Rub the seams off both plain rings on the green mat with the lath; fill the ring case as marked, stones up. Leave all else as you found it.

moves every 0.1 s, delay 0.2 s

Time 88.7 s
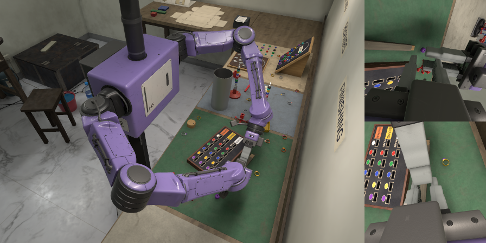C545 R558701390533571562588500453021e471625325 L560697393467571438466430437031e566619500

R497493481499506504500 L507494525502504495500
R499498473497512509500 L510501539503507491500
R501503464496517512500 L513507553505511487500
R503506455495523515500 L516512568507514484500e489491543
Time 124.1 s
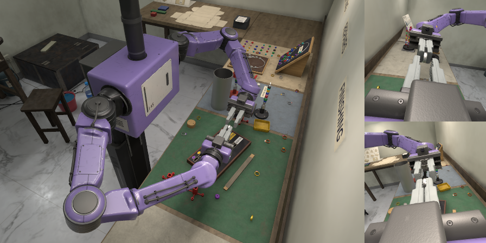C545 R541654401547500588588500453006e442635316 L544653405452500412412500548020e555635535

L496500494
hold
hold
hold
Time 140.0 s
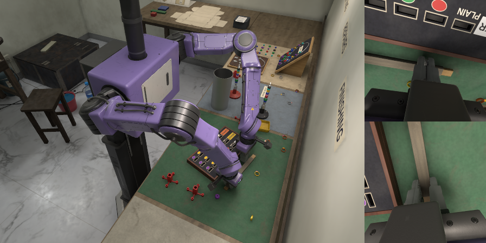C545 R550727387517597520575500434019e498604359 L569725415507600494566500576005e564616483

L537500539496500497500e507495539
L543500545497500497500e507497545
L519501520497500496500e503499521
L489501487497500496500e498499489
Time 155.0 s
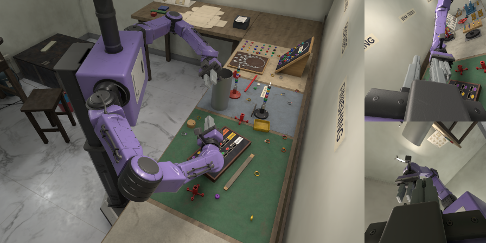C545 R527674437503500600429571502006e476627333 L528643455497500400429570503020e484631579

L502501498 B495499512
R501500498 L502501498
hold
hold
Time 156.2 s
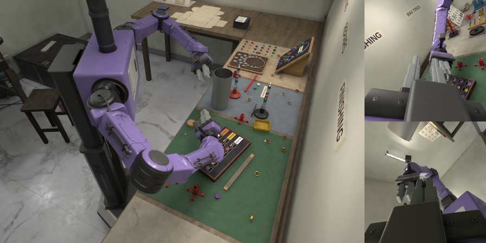C545 R524674445495500600429571497006e480627338 L523644463505501400429570497020e469631583

R503503500496500496500 L499505503503500500500
R509509500490499489500 L499512508509500500500
R515515500483498481500 L498521514515500501500
R522522499475495473500 L496531522522500501500
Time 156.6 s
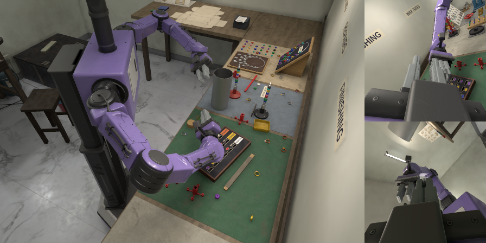C545 R524674445495502600431572496006e480626338 L523644463505502400429570498020e469630583

R528527498469492467500 L495538527527500502500
R532530497465488464500 L495542531530500502500
R534531495464485463500 L495544533532500502500
R534531494463481465500 L496544534532500502500
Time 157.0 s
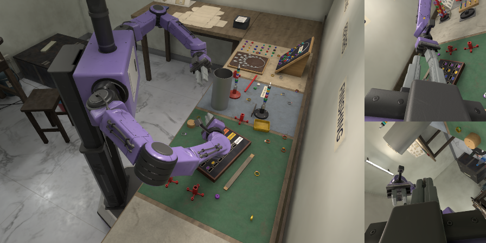C545 R530681444494527596452584474006e484620341 L522653469505523403428569513020e466624585

R534530493463477467500 L495544535533500502500
R534529492463473470500 L495543535533500502500
R534529492463471472500 L495543536533500502500
R533528491462468476500 L495543537533500502500
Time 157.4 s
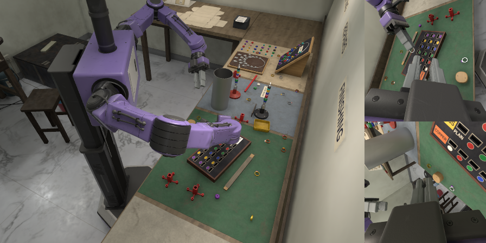C545 R541691443495565576496575435006e494607354 L520668480504556417427558536020e463615585

R533527491462466480500 L495542537533500502500
R532525491463465484500 L495541538532500501500e516472481
R530523492465467488500 L495540538532500501500e520471476
R523519493472473493500 L495539538532500502500e524472471
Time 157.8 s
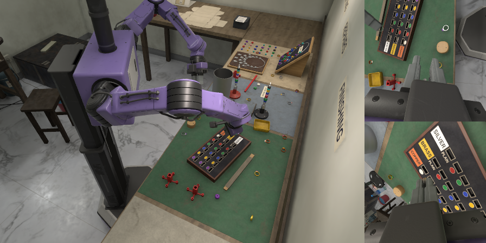C545 R552701440497592540540538417006e502597378 L518682492502582443426540554020e466605582

R517516496479480496500 L495537537532500502500e528472465
R509517497487488498500 L495533533529500501500e528477464
R504518498493493499500 L496527528525500501500
R500517499 L497518519517500500500
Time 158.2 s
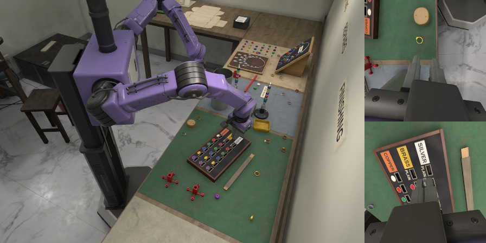C545 R561708437499600506569505428006e506600398 L517696504501597475426517565020e473596573

R500513500 L498511512510500500500
L498505506505500500500
hold
hold
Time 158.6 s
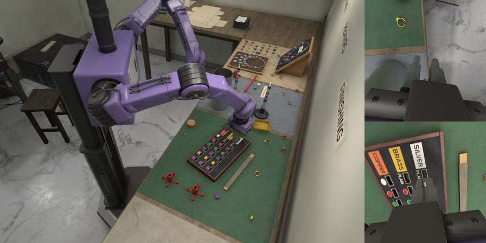C545 R562713437500600500573500432006e508604402 L516703512500600498425502567020e479592564

hold
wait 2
R499501500 L500500500
R499504500
R499508499501501500500
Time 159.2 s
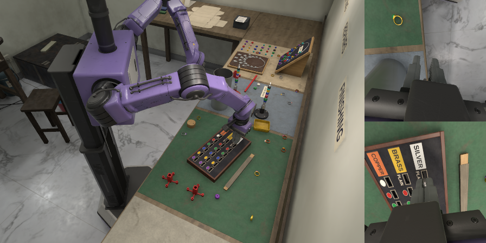C545 R562714437500600500573500432006e508605403 L515703512500600500425500567020e480591563

R500513500
R500516500
R500517500500500500500
R499516500
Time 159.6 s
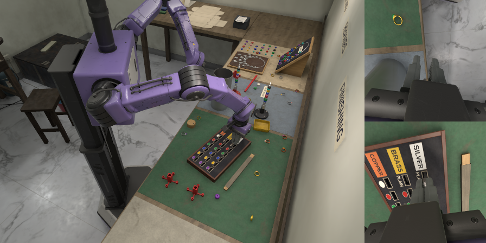C545 R562716437500600500573500432006e508606403 L515703513500600500425500567020e480591563

R500511500
R500507500
hold
hold
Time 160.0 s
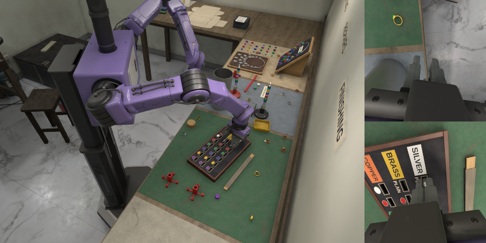C545 R562721437500600500573500431006e509610403 L515703513500600500425500567020e480591563

hold
R500502500500500500515 L501501499500499500500
R500501500 L501501498500498500500
R500496500 L502502496500494500500
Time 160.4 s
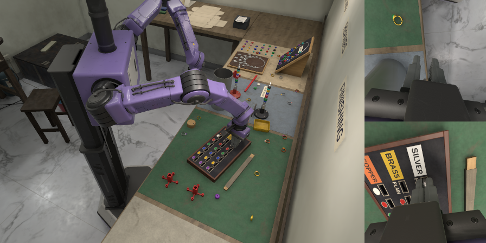C545 R562722437500600500573500432006e509611404 L515703513500600500425500567020e480591563

R500487500 L502503493500489500500
R499477498 L503504490500484500500
R499471495 L503506487500480500500
R501473483500498500500 L504507485500478500500
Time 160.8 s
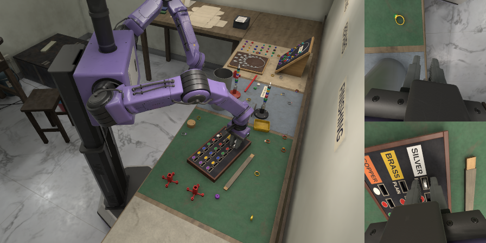C545 R562721437500600500573500432021e509610403 L516704511500600500422500562020e481591561

R502480468500497501500 L504507484500477500517e513499480
R503489447500495501500e496489461 L505507485500477500500
R503495430500493501506e495494450 L505507485500476500500
R504498418500492500500 L504507485500476500500
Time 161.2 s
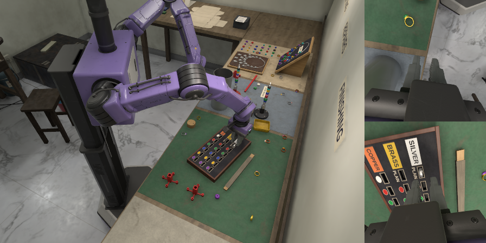C545 R562712432500600500574500433021e507603399 L517706507500600500409500542029e486590555

R504500412500491500500 L504507484500476500500
R504501411500491500500 L504506484500477500500
R504501410499491500500 L504507485500477500500
R504500410499492500500 L505507485500477500500
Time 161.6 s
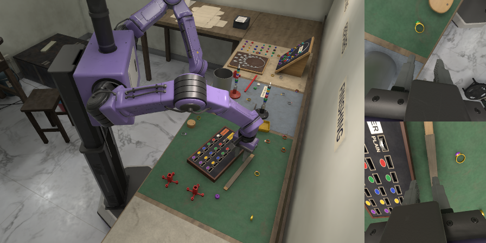C545 R563711407500600501579500439027e505601382 L519709502500600500401500515037e489590548

R503500410499492500500 L504507486499477500500
R503500413500492500500e483518456 L504506486500479500500
R503501418500492500500e484521462 L503506487500481500500
R502503432500493500500 L502508490500485500500
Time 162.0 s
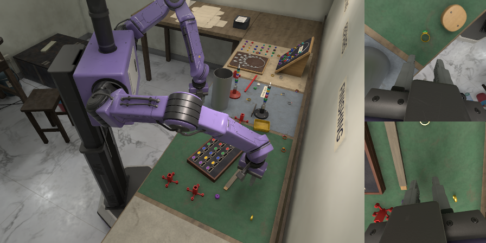C545 R565711377500600500585500447027e500604366 L520711497500600500401500489037e492589540

R501506449499495500500 L502511494500490500500
R501511470 L501516498e508511493
R501515486 L501520500499498500500
R501516495 L500519500
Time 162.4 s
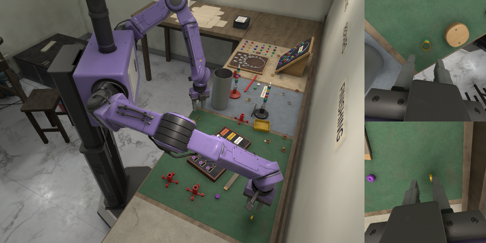C545 R565712353500600501589501455027e496610355 L521714493500600500405500470037e494590533

R501512499 L500514500
R501507500
hold
hold
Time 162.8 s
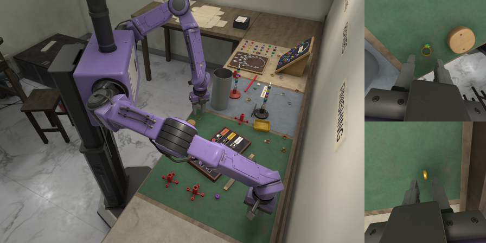C545 R566717350500600500590500456027e496615355 L521720493499600500405499468037e497594532

hold
R500500501 L500501501501500499492
R500502501500501500500 L499502501
R500506502500502500500 L499506501
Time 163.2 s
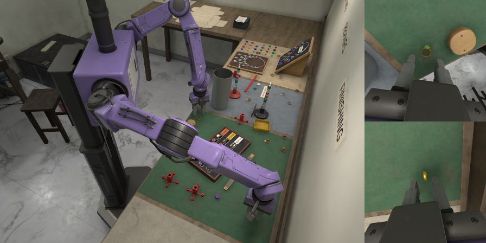C545 R566718350500600500590500455027e497615355 L521720493500600499405499468037e497595532

R500511502 L499510501
R501515502500502500500 L499515501
R501516501 L500518501
R501514500 L500517501
